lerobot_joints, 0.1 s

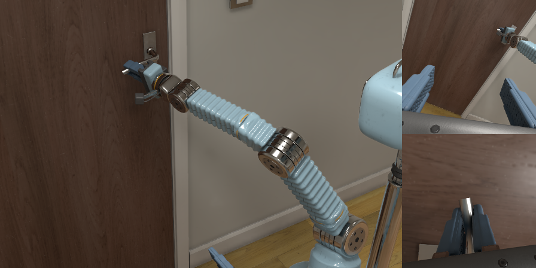R joints 127 -44 92 74 10 1 88, 724 -345 1006, 90 -44 1, 13 29 95, 16. L joints 12 -35 -17 121 60 68 101, 336 288 943, 73 -68 -7, -64 -71 29, 94. Torso joints 234. Camera 108 1007 1783, 23 -79 -57, -96 -29 1
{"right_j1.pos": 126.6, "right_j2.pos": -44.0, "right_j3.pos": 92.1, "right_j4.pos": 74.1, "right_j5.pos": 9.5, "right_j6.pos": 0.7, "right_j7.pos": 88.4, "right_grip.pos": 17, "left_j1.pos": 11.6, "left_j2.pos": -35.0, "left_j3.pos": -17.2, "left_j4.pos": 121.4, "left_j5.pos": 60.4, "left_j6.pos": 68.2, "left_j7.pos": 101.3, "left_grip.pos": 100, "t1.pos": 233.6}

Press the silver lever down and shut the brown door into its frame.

{"right_j1.pos": 127.5, "right_j2.pos": -44.8, "right_j3.pos": 91.5, "right_j4.pos": 73.0, "right_j5.pos": 14.7, "right_j6.pos": -0.4, "right_j7.pos": 93.3, "right_grip.pos": 0, "left_j1.pos": 11.6, "left_j2.pos": -35.0, "left_j3.pos": -17.2, "left_j4.pos": 121.4, "left_j5.pos": 60.5, "left_j6.pos": 68.2, "left_j7.pos": 101.3, "left_grip.pos": 100, "t1.pos": 233.3}
